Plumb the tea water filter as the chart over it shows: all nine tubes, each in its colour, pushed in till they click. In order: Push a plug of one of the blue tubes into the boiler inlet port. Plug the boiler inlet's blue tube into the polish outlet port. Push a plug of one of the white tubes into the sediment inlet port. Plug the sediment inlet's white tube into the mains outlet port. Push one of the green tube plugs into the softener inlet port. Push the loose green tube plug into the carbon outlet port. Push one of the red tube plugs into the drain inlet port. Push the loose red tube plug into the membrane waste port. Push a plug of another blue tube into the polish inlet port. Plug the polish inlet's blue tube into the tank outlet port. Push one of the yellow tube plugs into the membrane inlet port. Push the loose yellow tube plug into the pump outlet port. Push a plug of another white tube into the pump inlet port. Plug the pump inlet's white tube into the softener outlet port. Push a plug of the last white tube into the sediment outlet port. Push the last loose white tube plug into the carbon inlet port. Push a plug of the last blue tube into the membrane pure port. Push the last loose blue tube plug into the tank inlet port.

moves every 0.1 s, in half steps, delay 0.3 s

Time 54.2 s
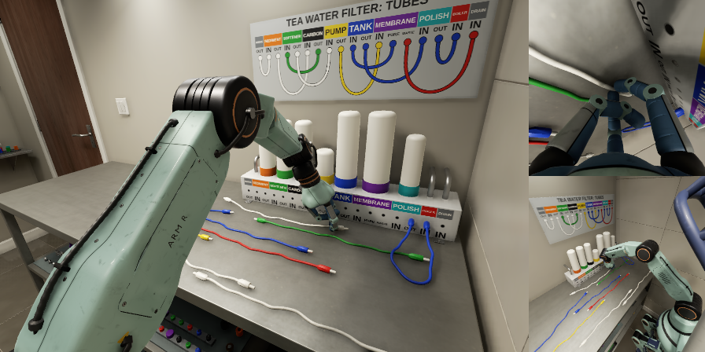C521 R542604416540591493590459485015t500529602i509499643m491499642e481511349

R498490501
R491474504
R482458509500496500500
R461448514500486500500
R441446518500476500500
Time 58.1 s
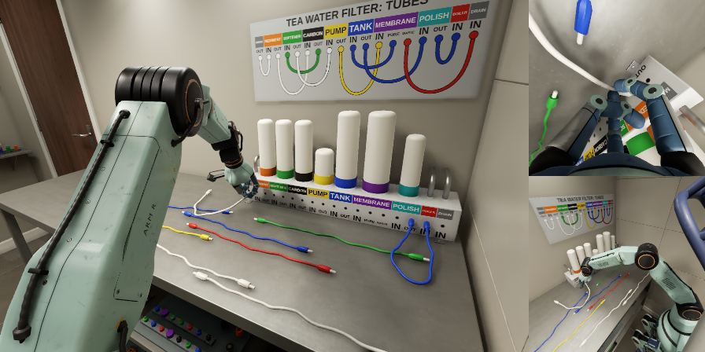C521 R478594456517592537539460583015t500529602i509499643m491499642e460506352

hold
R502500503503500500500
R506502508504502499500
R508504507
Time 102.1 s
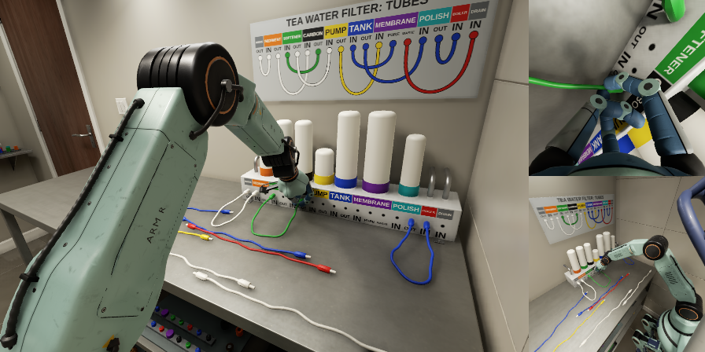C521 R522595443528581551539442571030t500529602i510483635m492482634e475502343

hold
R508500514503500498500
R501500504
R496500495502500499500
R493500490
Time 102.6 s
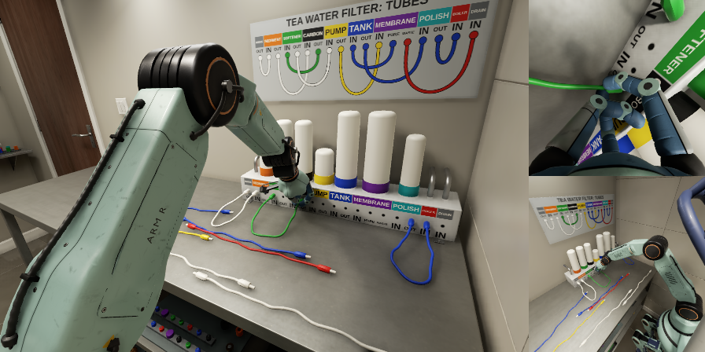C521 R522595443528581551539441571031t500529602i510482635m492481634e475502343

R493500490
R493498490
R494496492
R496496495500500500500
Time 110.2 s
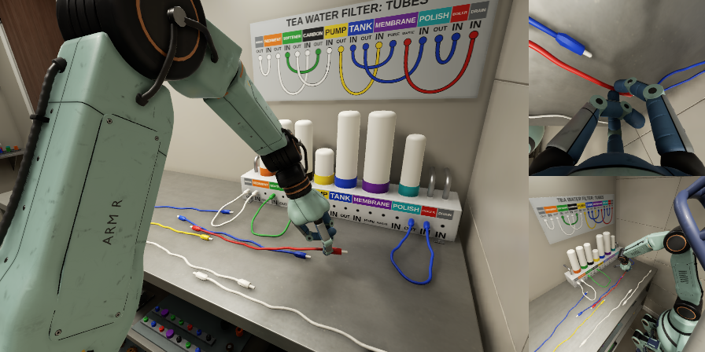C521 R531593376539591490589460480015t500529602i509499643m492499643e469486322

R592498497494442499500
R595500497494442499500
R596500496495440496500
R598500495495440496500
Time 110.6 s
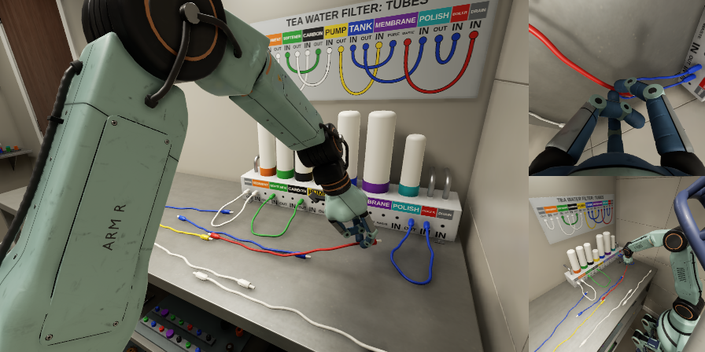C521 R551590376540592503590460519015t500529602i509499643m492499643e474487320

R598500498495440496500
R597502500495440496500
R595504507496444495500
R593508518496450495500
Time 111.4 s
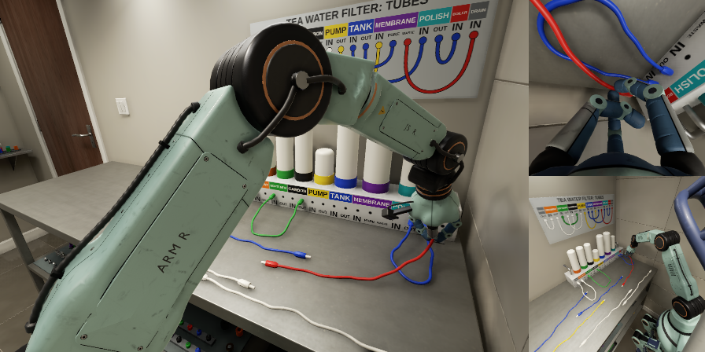C521 R592591379530592526545462581015t500529602i509499643m492499643e500502323

R509506516
R504502505
hold
hold
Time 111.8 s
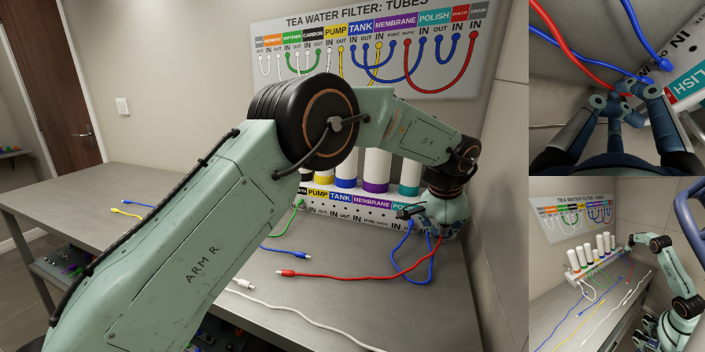C521 R600594386529591529538462584015t500529602i509499643m492499643e509513327

hold
R506502505500496500500
R512504509497492500500
R512506509
R509506506498498501500
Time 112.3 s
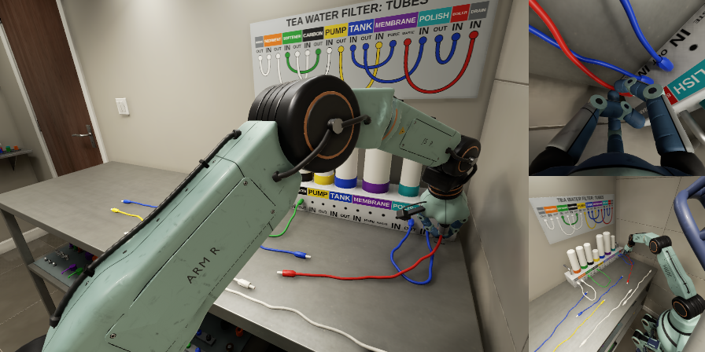C521 R600594387529591529537461584015t500529602i509499643m492499643e509513327

R507502502
R506502501
R504504502
hold
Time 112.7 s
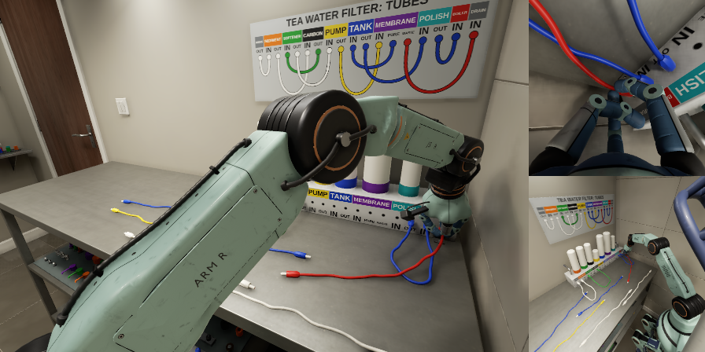C521 R602595388528592528534463586015t500529602i509499643m492499643e512517328

R502500506
R503498508
R504498509
R505498514
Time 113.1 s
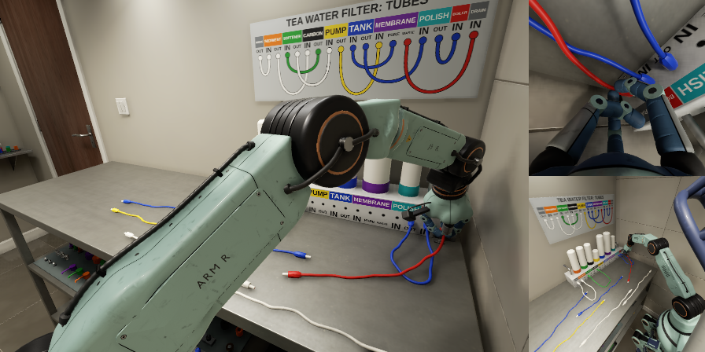C521 R603596389528592528535463586015t500529602i509499643m492499642e512519329

R507498517
R509498516
R507498512
hold
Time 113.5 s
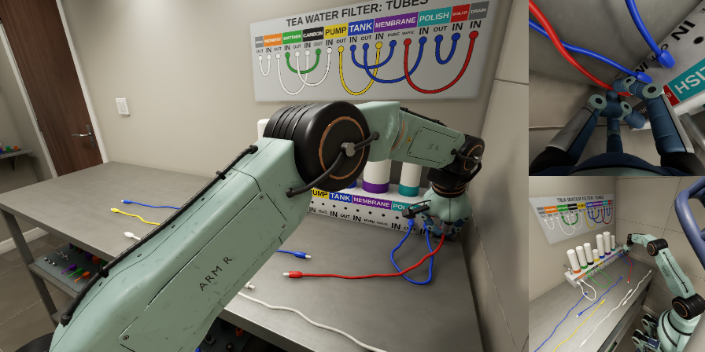C521 R604595390528592528535463586017t500529602i509495641m492495641e513520329

hold
hold
R507500512509500496500
R509502518517500493500m517504492
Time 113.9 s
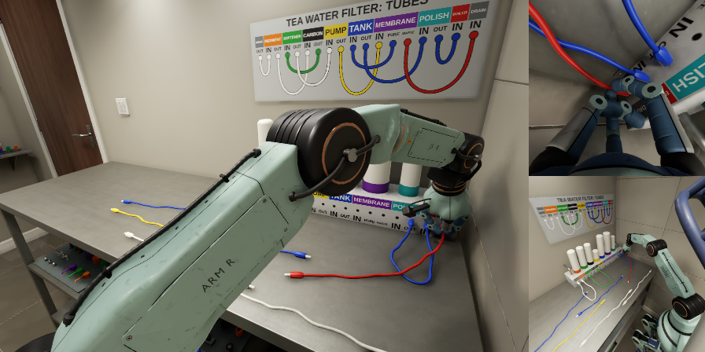C521 R605595391527592528535463586018t500529602i509494641m492494640e514522330

R508500521520500490500
R512500523521502487500
R513500525521502487500
R513498525519500489500
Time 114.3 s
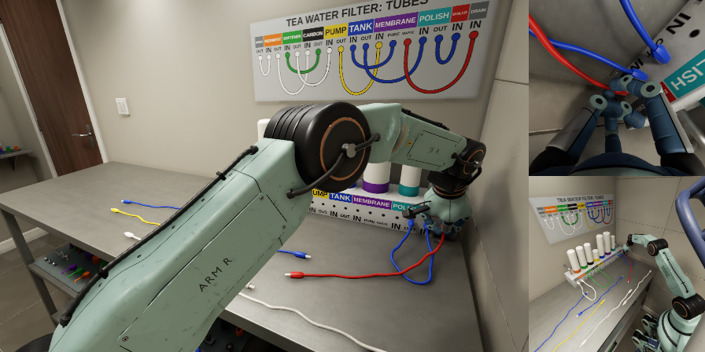C521 R605595392530589535534456583021t500529602i509490639m492490639e513520329

R512500523514500492500
R515500527511500494500
R515502527
R515502527
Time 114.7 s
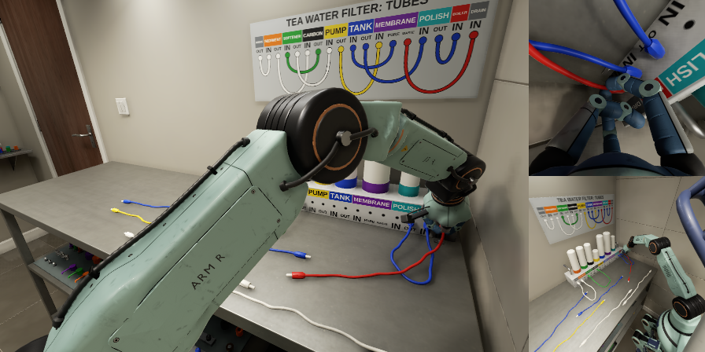C521 R606595394536582545531444577026t500529602i510486637m492485636e512517328

hold
hold
R508502514
R501504504
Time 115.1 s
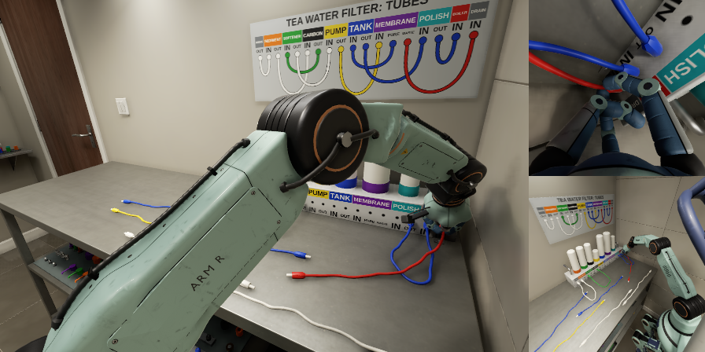C521 R607595395537580547531442575031t500529602i510482635m492482634e512517327

R496504495500500497500
R493502490
R493502490
R494500492500500500500
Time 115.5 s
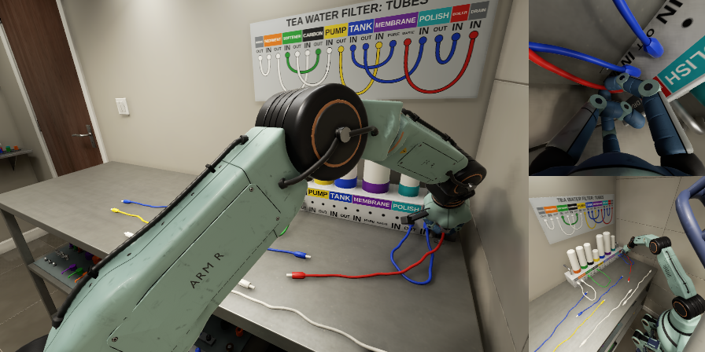C521 R606595394537580547530441575026t500529602i509486637m491486637e511516327

R495498494i482503491m518504492
R496498495i481501489m519502490
Rm520500489
Ri480499488
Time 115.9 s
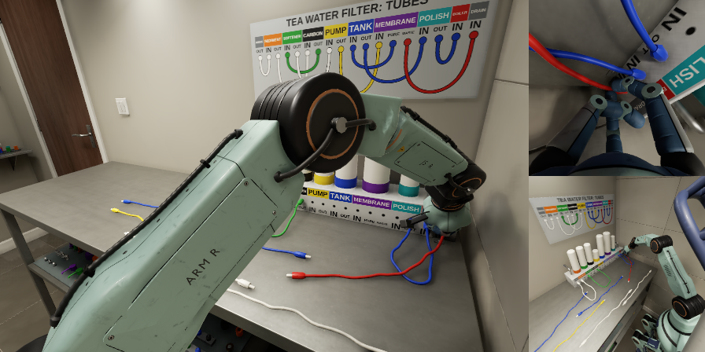C521 R605596392537580547530442576017t500529602i509495641m491495641e510513326

Ri480498487m520499488
hold
Ri501503500m499503500
Ri510506500m490506500
Ri510506499m490506499
Ri510506499m490506499
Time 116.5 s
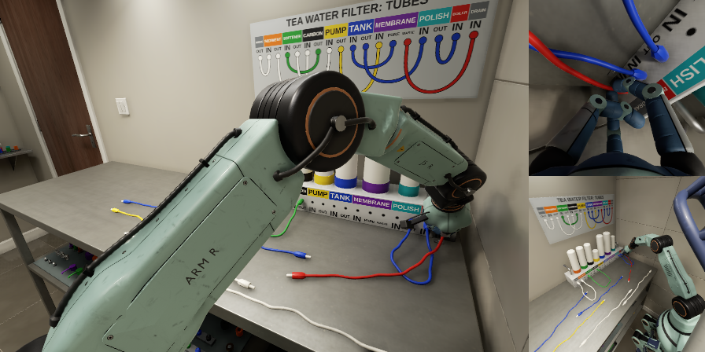C521 R605596391537580547530442575016t500529602i509496642m491496641e509513325

Ri508508504m492508504
Ri503507505m497507505
Ri499506505m500506505
Ri496506504m502502502
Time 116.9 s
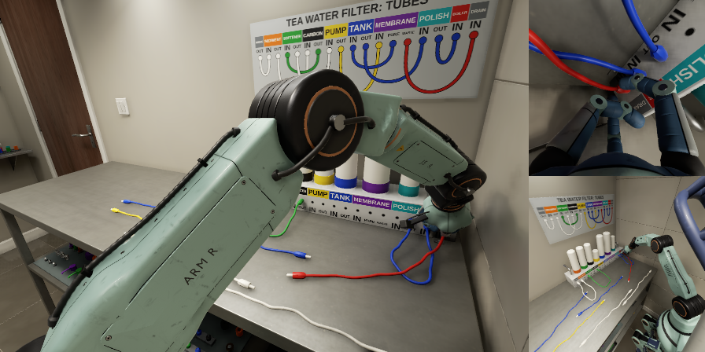C521 R604595391537580547530442575028t500529602i519503641m482503641e509512325

Ri495506503
Ri498504503
Ri501499500m501501500
Rm501501501
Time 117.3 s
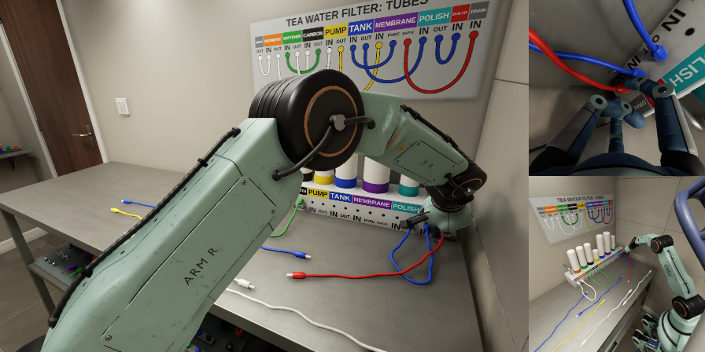C521 R604595391537580547530442575032t500529602i517511647m480509646e509512325

hold
R496496498i501499499
R477478492498494501500m501500500
R452462486498482501500
R427466479498458504500
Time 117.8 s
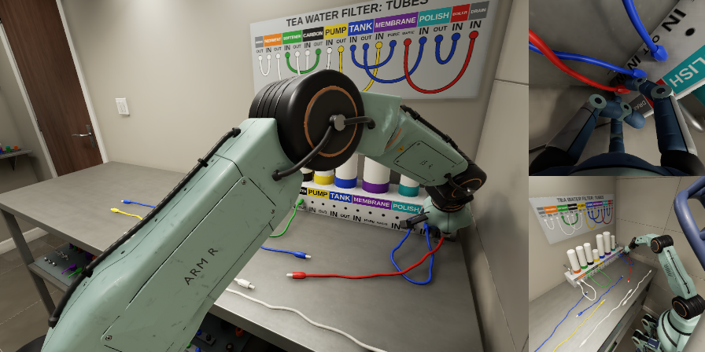C521 R604595391537580547530442575032t500529602i517511647m481510647e509512325

R411478474495436506500
R407488474493426508500
R408496476492422506500
R409500478492422506500
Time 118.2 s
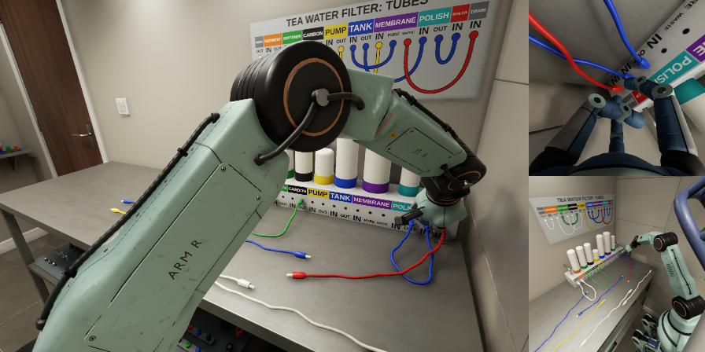C521 R594589388529581551519443580031t500529602i518511646m482510647e504505322

R407500479489422506500
R406498480490420503500
R406498480490420503500
R404500481488418501500
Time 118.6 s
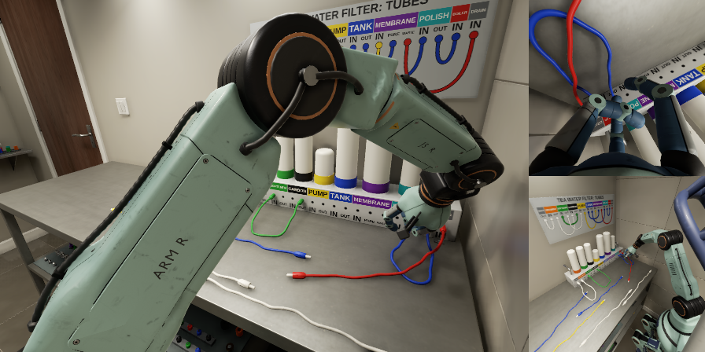C521 R573588383496584554474447581031t500529602i518511646m482510647e502501318

R404500484490420500500
R401500486490420497500
R401500486490422497500
R395504485492422496500
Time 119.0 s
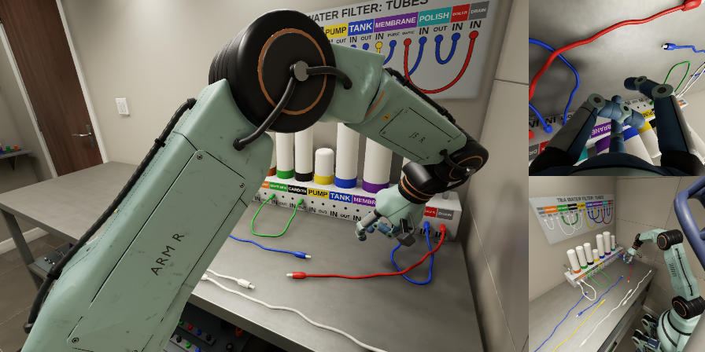C521 R552588378468588535432453556031t500529602i518511646m482510647e499500320

R397510484494430495500
R414516484495452496500
R438522486496474498500
R467516492
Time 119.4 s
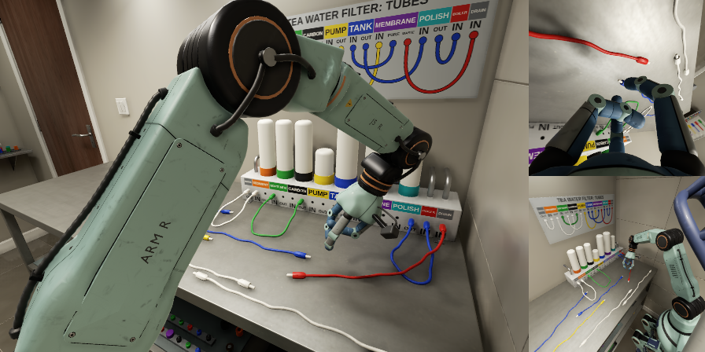C521 R530588374458591508410458511031t500529602i518511646m482510647e490496323

R489506498
hold
R498500501500498500500
hold
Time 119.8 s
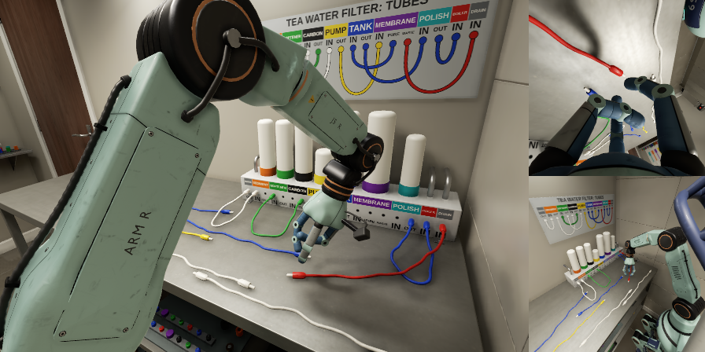C521 R515592370460592496409460490031t500529602i518511646m482510647e483492323

R500500500
hold
hold
R508522494
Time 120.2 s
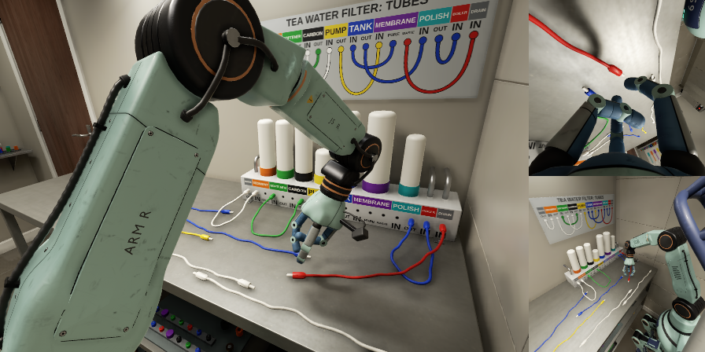C521 R515592371460592495409460489031t500529602i518511646m482510647e483492323

R516542488498502501500
R516548488
R510546493
R503534498
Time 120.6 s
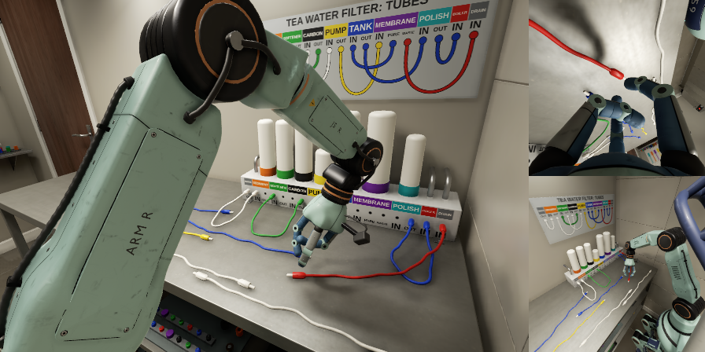C521 R516595370460591495409460490031t500529602i518511646m482510647e484493324

R500522500
R500512500
hold
hold
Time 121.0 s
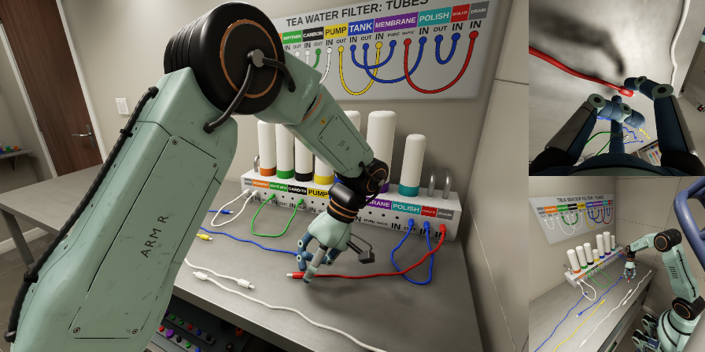C521 R518604368459591495409459490031t500529602i518511646m482510647e488496326

R500504500
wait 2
R499502498500500500500i501499500
Rm500498500
Ri501498501
R498500501i502498501m500498501
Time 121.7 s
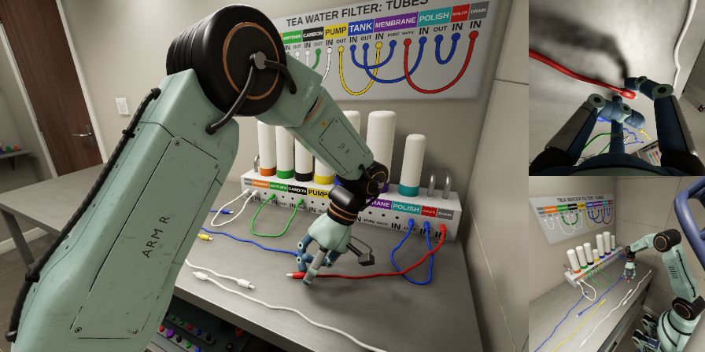C521 R518605368459591495409459490032t500529602i518511646m482511646e489497327

R498496501
Ri502500501
Ri500501500m500501500
hold
Ri499501499m500501499
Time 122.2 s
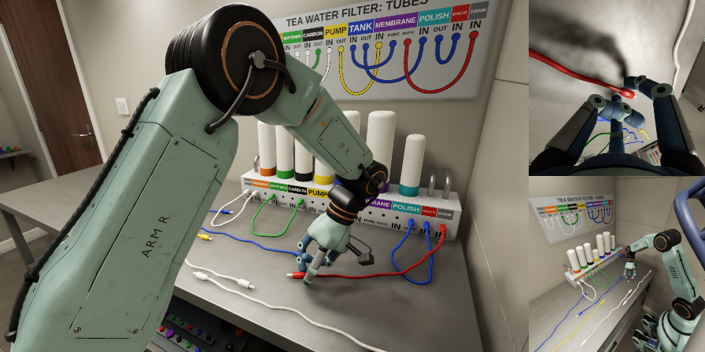C521 R518604368459591495409459490031t500529602i519509647m482509647e488497327

Ri491496499m509496499
Ri482490492m518490492
Ri482490491m518490491
Ri484491490m516491490
Ri480492487m520492486
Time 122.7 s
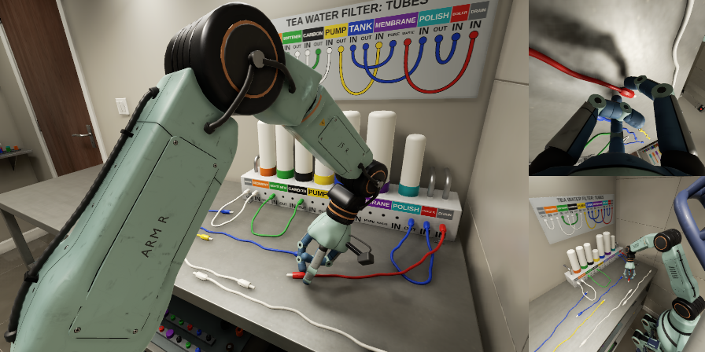C521 R518604368459591495409459490029t500529602i517509647m483509647e488497327

Ri480494487m521494486
Ri480497488m520497487
Rm519498488
Ri481499489
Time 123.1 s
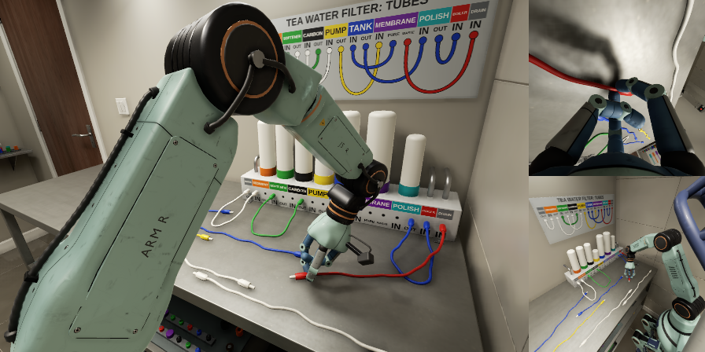C521 R518604369459591495409459490016t500529602i510500643m491500643e488497327

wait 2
R500496500
R501490502
R506474505500502500500
R516460508500506500500
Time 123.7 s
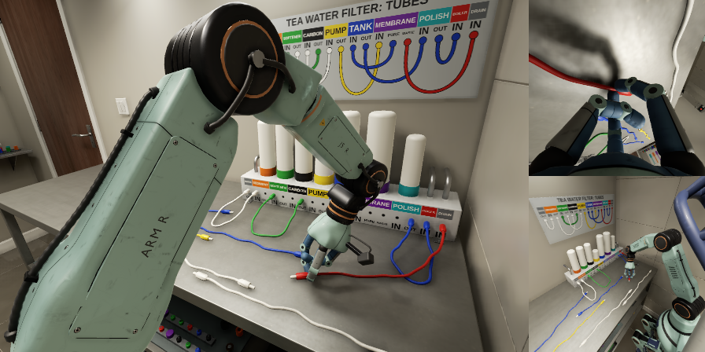C521 R518604368459591495409459490016t500529602i510499643m491499643e488497327

R531452515500520500500
R544452522500536500500
R549464523501550502500
R550478520501560502500
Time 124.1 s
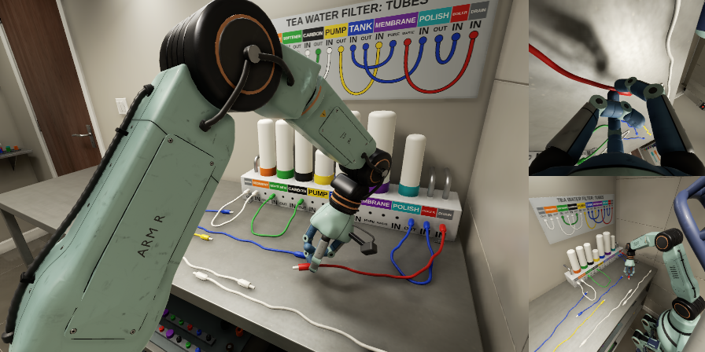C521 R520597370459591497409459494016t500529602i510499643m491499643e488496326

R546488518500562500500
R543496518500562500500
R540500518500560500500
R540500518500560500500
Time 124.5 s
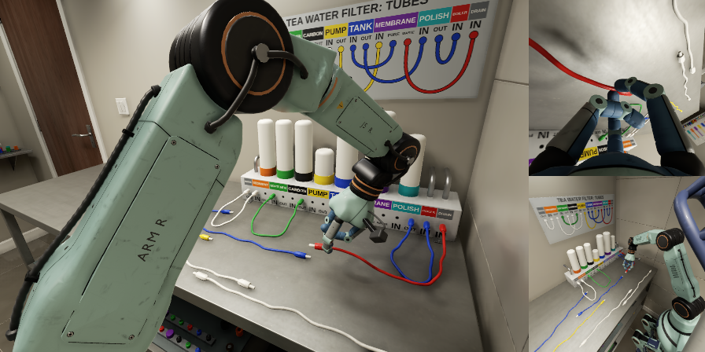C521 R531590375461591513414459529016t500529602i510499643m491499643e490496323

R540500518502562499500
R539500519502562499500
R537500520500562500500
R537500520500560500500
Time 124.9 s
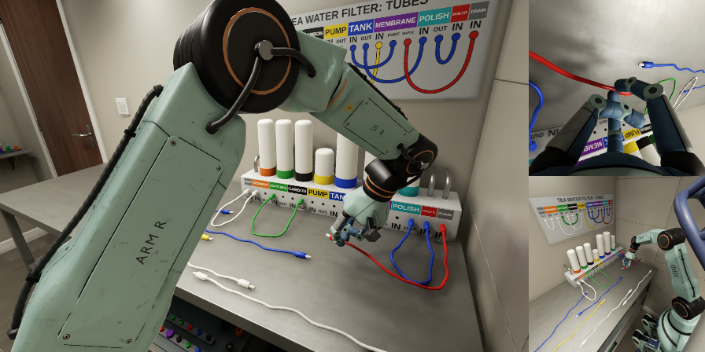C521 R540590380470591529436459565016t500529602i510499643m491499643e492496321

R537500520502560499500
R535500521502560499500
R538500524500562500500
R539500529499562498500
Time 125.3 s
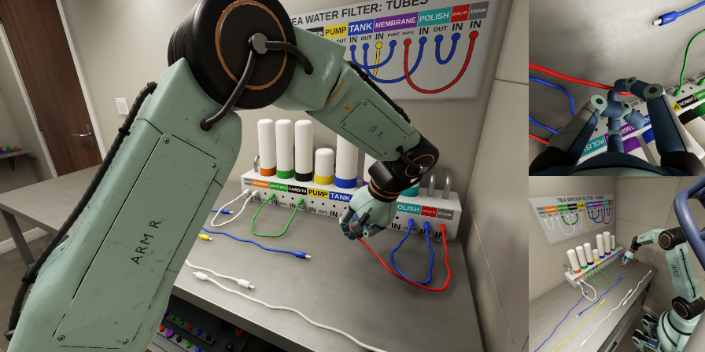C521 R549590384486591539472458586016t500529602i510499643m491499643e491495320

R543504535500562497500
R545506541502560499500
R546512548500550500500
R542514554502536499500
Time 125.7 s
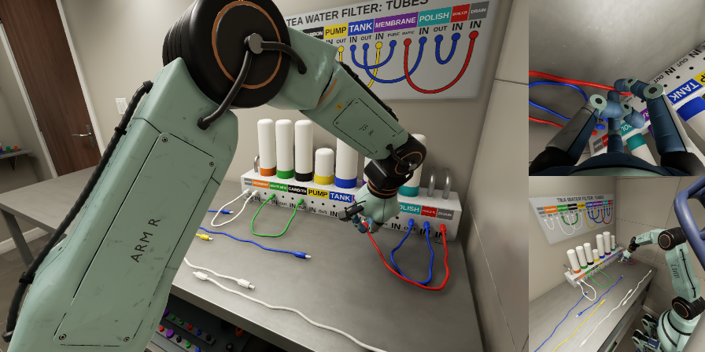C521 R558590390506591541514459590016t500529602i510499643m491499643e489494321

R533514545502520499500
R521510532500508500500
R510506517
R502504506502500499500
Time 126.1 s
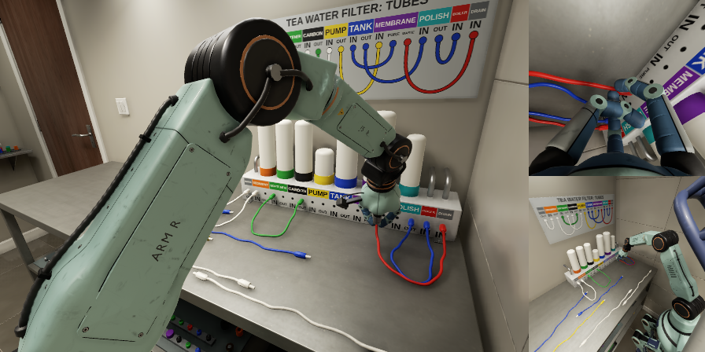C521 R568593401519591537542458581016t500529602i510499643m491499643e493500327

hold
R500498500
hold
hold
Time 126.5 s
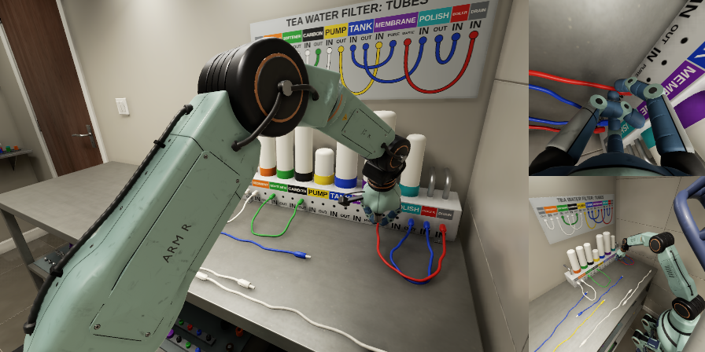C521 R570594404520591537544458580016t500529602i510499643m491499642e495504331

hold
R505502506
R510504510499500498500
R512504509
R508504504
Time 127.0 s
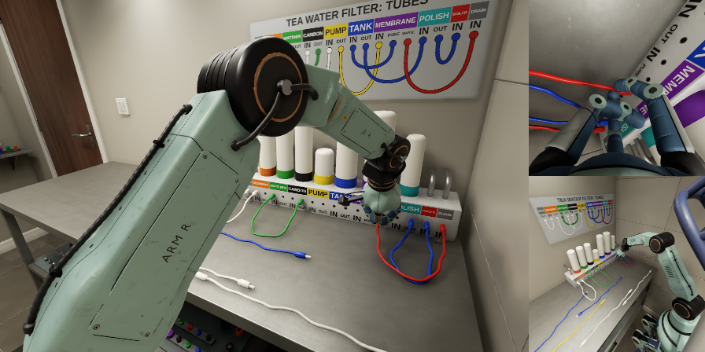C521 R570594404520591537543458580016t500529602i510499643m491499642e495503330

R507504502
R504504502
R504504502
R504502502
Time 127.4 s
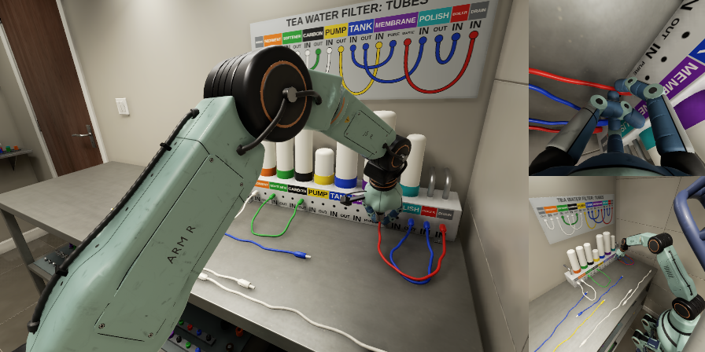C521 R572595406520591537543458580016t500529602i510499643m491499642e497505332

R504500505
R503498508
R504498512
R507500512
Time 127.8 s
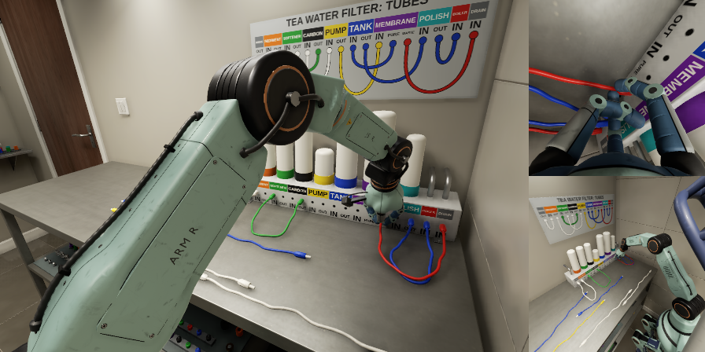C521 R573596406520591537543458580016t500529602i510499643m492498642e497506332

R508500514
R509498516
hold
hold
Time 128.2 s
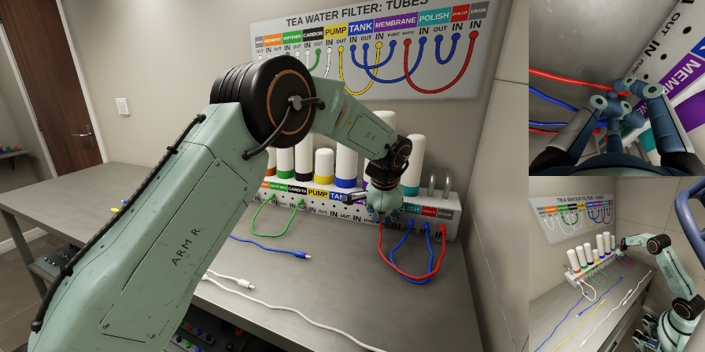C521 R573596408520591537543458580017t500529602i510497642m491496641e498508333

hold
R507500512508500497500
R511500519512502493500
R511500522516502491500
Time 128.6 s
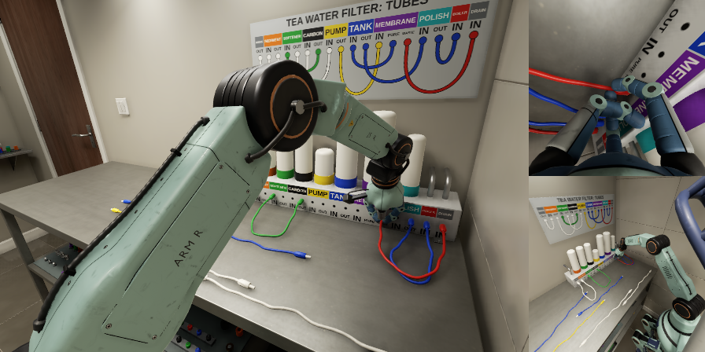C521 R574595409520591537543458580018t500529602i510494641m491494640e499509334

R512500523517502490500i482508494m518507493
R515500524517500490500
R515498524516500491500i481509494m519508493
R516500525511502492500i481510494m519509493
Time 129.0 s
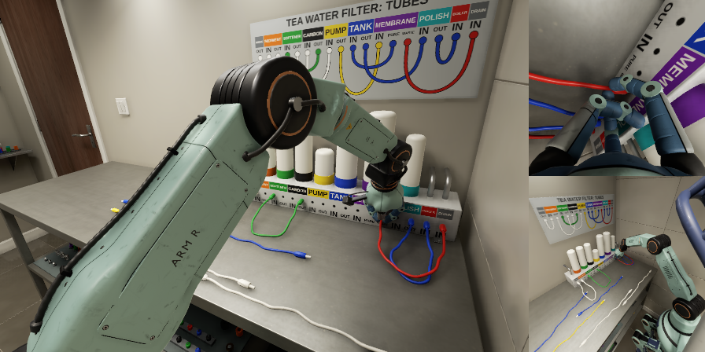C521 R575595411524587544542450576022t500529602i510490639m491490639e498508333

R516500528508502494500
R515500527
R515500527
hold
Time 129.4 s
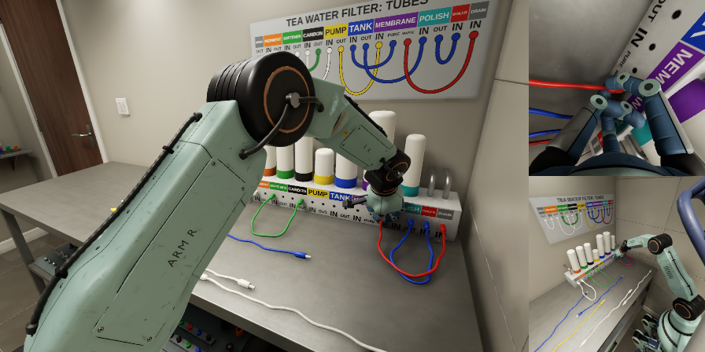C521 R576595413528582550540442571029t500529602i510484636m491483635e498507332

R515500524
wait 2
R508502514
R504502505
R498502497
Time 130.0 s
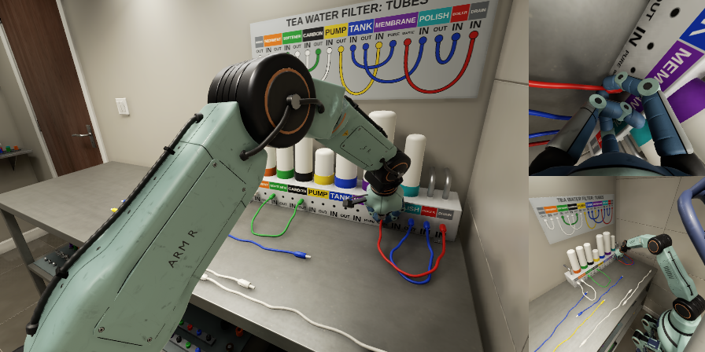C521 R576595413528581551540442571031t500529602i510482634m491482634e498507333

R494502489500500500500
R494502489
R496500491
R495498494
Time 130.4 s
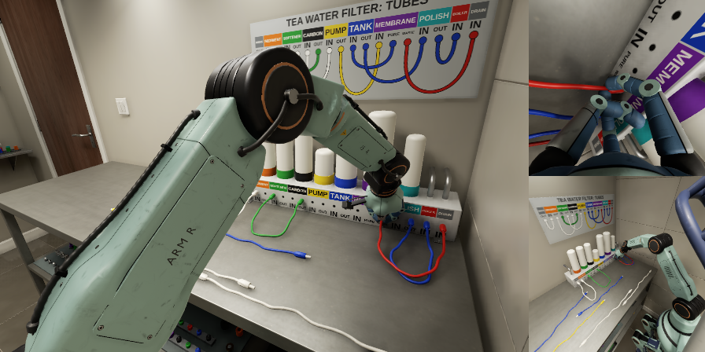C521 R576595412529581551540441570025t500529602i510487637m491487637e497505332

R496498495
hold
hold
hold
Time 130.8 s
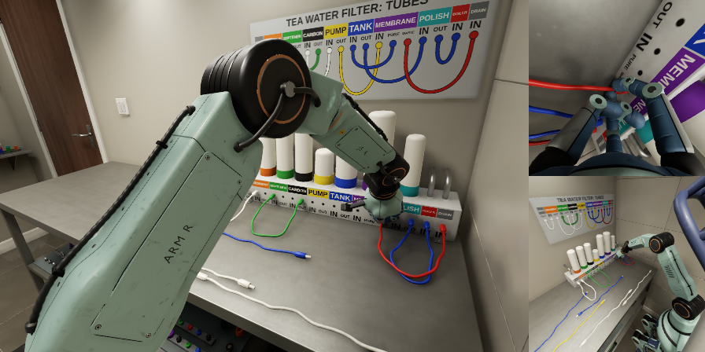C521 R574596409528581551540442571017t500529602i509495641m491495641e496504330

hold
Ri502503500m497503501
Ri510506499m490506500
Rm490506499
Ri510506498m490506498
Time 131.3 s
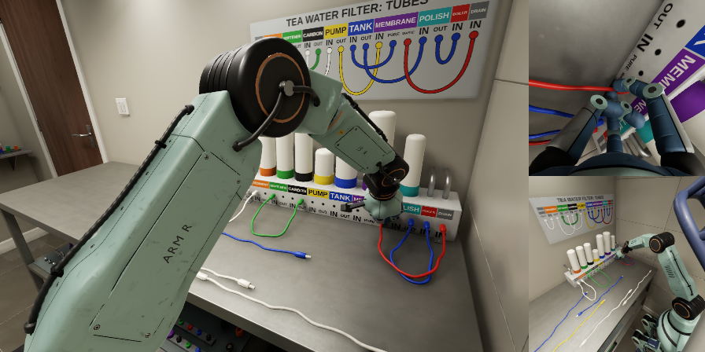C521 R574596409529581551540442571017t500529602i509497642m491496641e496504330

Ri507508504m492508504
Ri502507505m497507505
Ri498505505m502505505
Ri497502503m503503503
